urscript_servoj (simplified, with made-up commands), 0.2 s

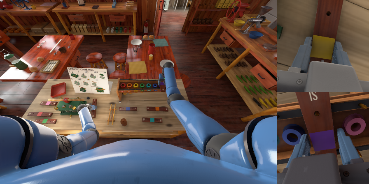R joints 2 42 52 0 -94 -2, 668 -237 1010, 0 0 -100, 0 -100 0, 53. L joints 38 11 62 15 -52 -35, 490 480 820, 42 7 -91, 17 -99 0, 42. Torso joints 832. Base. Head 0 57. Camera 100 0 1744, 54 0 -84, 0 -100 0
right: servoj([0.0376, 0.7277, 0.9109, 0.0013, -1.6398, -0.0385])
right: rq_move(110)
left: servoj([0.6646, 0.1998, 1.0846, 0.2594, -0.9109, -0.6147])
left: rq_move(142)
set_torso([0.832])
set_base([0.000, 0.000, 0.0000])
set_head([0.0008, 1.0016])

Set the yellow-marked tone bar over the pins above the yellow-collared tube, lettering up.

right: servoj([0.0378, 0.7277, 0.9128, 0.0019, -1.6408, -0.0384])
left: servoj([0.6659, 0.1971, 1.0906, 0.2591, -0.9146, -0.6150])
left: rq_move(169)
set_base([0.000, 0.000, 0.0003])
